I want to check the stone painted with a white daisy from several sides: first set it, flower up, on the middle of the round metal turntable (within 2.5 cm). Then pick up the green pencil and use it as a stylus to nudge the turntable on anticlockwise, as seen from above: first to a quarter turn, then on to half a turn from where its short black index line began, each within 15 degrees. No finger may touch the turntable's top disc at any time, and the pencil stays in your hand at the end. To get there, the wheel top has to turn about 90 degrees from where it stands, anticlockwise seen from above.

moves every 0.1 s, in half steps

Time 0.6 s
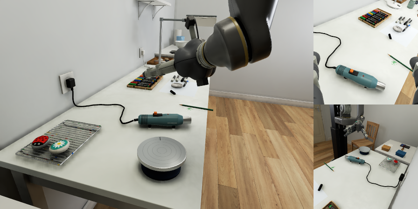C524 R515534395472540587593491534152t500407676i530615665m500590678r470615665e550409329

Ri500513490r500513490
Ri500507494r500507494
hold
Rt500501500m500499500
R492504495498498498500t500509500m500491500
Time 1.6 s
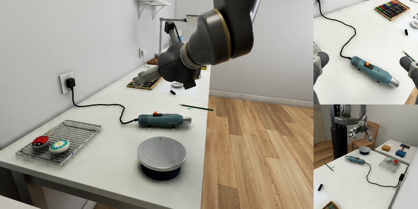C524 R501540389465552578587486548122t500424676i530625657m500569678r470625657e550408329

R413532463479474484500t500507500m500488500
R411532463477472482500t500507500m500488500
R411534461477472482500t500508500m500488500
R411534461477472484500t500508499m500488500
R411534463477472484500t500509499m500488500
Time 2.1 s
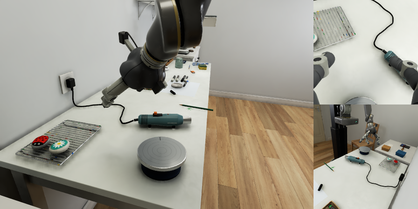C524 R476550378458572556569486571092t500435676i530625657m500551678r470625657e547411329

R410534465479474482500t500509500m500495500
R422528468481476485500t500510500m500496500
R442520473485482489500t500510500e476518496
R457514483488486493500t500510500e477516490
R461516485490488493500t500499500e472518478
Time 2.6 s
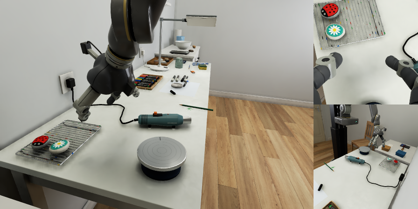C524 R459557370459583537554489584074t500448676i530625657m500545678r470625657e539416327

R459514483490488493500t500505500i500497503m500488499r500497503e472518476
R465512485492490493500t500505500i500500501m500499500r500500501e482516499
R471508490494490496500t500505500e494514530
R475510492494492496500t500504500e502516550
R475510492494492496500t500502500e504518554
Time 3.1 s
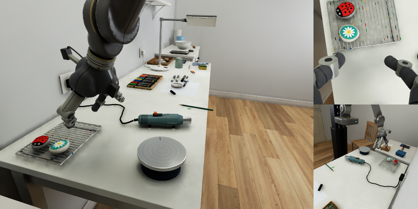C524 R450560366460587528546492589068t500452676i530624658m500544678r470624658e535421330

R475510488492492493500i500501499r500501499e502520550
R473510488492492493500
R461522487490488493500
R443540484489484491500
R441550487488486493500
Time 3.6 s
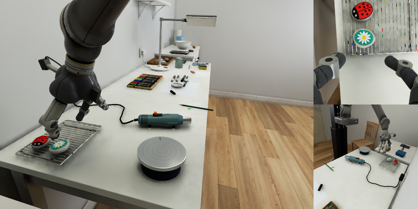C524 R438567362465592517535497593068t500453676i530623658m500544678r470623658e534432347

R456550495492492495500
R474540500
R486528503500498502500
R494516502
R500506502
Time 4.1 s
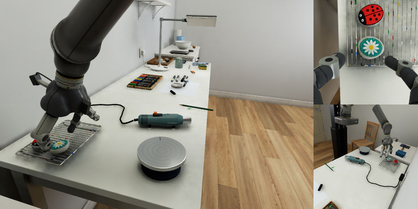C524 R433575362466593514533498595068t500453676i530623658m500544678r470623658e529444353

hold
hold
R498506506500498500500t500505500m500495500
R495514512500496500500
R495522516500496500500t500505500
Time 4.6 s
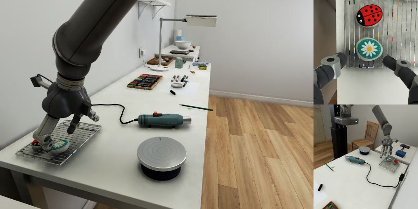C524 R432578364465593513531498595061t500456676i530623658m500540678r470623658e529445354

R493524517500494500500i500501499m500496499r500501499
R491524513m500499500
R491524511500498500500i500502498r500502498
R492522505
R494518504
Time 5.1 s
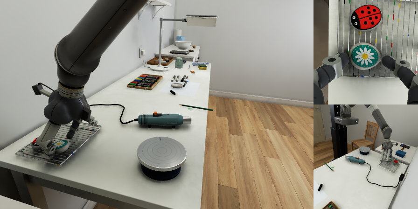C524 R430584367465593512528498596058t500458676i530623659m500539678r470623659e527453358

R496516502i500503497r500503497
R496514502
R494510502
R496508502t500501500
hold
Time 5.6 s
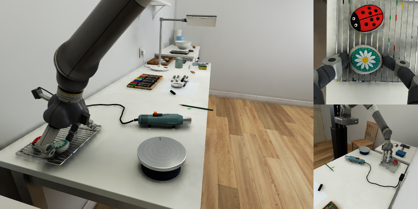C524 R429587367465593512528498596058t500458676i530622659m500539678r470622659e526456358

Rt500501500
R500504500t500502500i500502498m500498500r500502498
Rt500506499i500500499m500492499r500500499
Rt500509498i500496503m500486497r500496503
Rt500511498i500494505m500485497r500494505
R502504502t500511498i500494505m500485497r500494505
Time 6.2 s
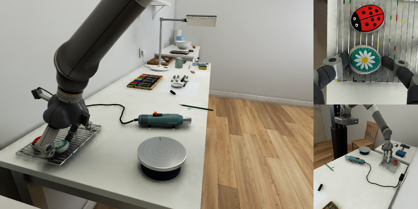C524 R429587367465593512528499596054t500459676i530614666m500536678r470614666e526456358

Ri500495503m500486497r500495503
Ri500496503r500496503
Ri500496503r500496503
Ri500495503r500494504
Ri500498501r500497502
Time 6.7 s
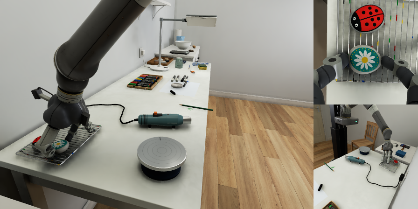C524 R429587367465593512528498596054t500459676i530606671m500536678r470610669e526456358

R500500500
R500498500i500497501r500498501
R500494500
R500488498t500511498i500495503r500497502
R500478498i500494503r500495503
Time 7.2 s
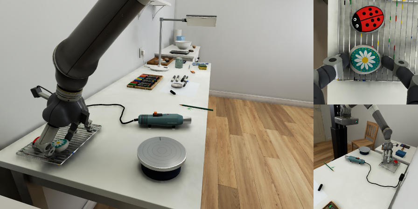C524 R429585367465593512528498596054t500460676i530602673m500536678r470607671e526455358

R502468500
R506456500
R514446499i500497501r500498501
R533440494498500498500i500497501r500498501
R555442492498500496500
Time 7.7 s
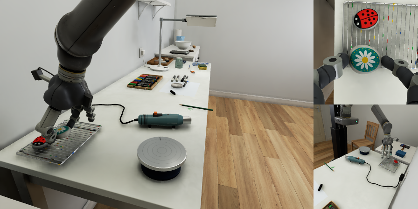C524 R434572366466593512529498596054t500460676i530596676m500536678r470602673e532445358

R579456492498502494500
R595470489496502494500i500499500r500498501
R603482488496502494500
R605486488496502494500
R605486486496502494500e549444486
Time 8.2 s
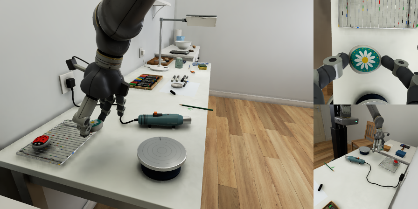C524 R461565363470595510530499595054t500460676i530594676m500536678r470600674e546427357

R605486486497502492500e549448484
R605488488497502492500
R605488488497502492500
R605486488496502494500
R603488488497502492500
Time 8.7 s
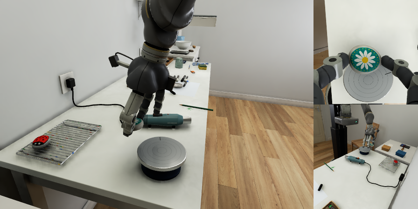C524 R489561360475597509532500595054t500460676i530594676m500536678r470600674e560413352

R595494489497502492500
R583502490495502490500
R557518494493502485500
R532530496493500481500
R512532499495500484500
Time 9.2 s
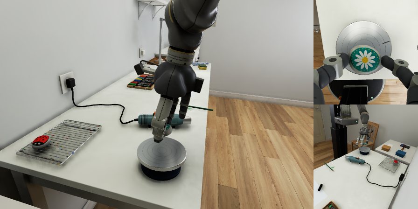C524 R506564358486599505534500594054t500460676i530594676m500536678r470600674e567411355

R502524500497500490500
R502512498
R500504500498500498500
R500500500
hold
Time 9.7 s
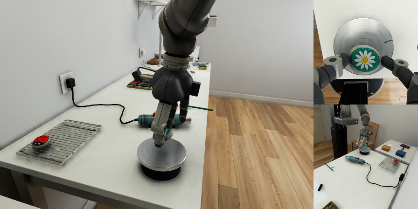C524 R506567358491600503534500594054t500460676i530594676m500536678r470600674e565415358

hold
R498508500
R496518500
R496526498
R498528500
